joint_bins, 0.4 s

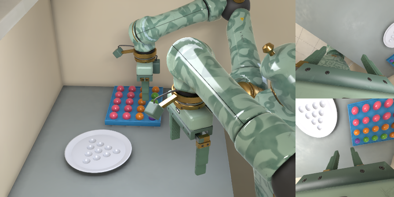R joints 50 132 -33 119 152 -94 53, 337 -499 160, 0 0 -100, -38 -92 0, 36. L joints 149 1 -86 83 -92 121 -135, 407 -66 282, 0 0 -100, 0 -100 0, 110. Torso joints 153. Base. Camera 704 502 813, -30 -79 -53, -93 36 -1

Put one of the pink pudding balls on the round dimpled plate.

87 94 132 68 108 137 150 84 128 128 128 128 128 128 128 255 127 128 128 128
